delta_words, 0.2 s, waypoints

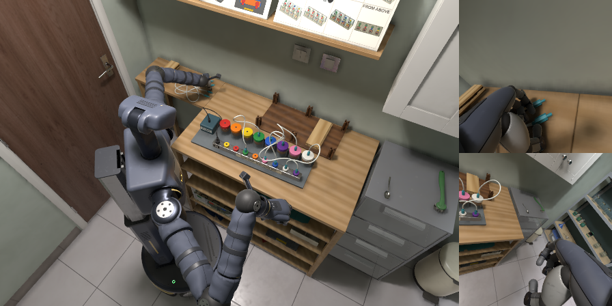R 129 976 425, 0 100 0, 97 0 25, 15, tips 17 26 106, 17 68 108, 6 43 74, -10 40 66, -21 39 59. L -160 1336 1494, 20 96 21, 20 17 -96, 10, tips 17 -29 106, 17 -65 108, 6 -44 74, -10 -40 66, -22 -39 59. Base. Camera 2204, -2 81 58, 100 3 0

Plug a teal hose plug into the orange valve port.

R near 1 close 1t500500500i500500500m499500500r500500500l500500500 L right 2 down 8 near 1 tipaway 0 open 1t500500500i500500500m500500500r500500500l500500500 B500500500
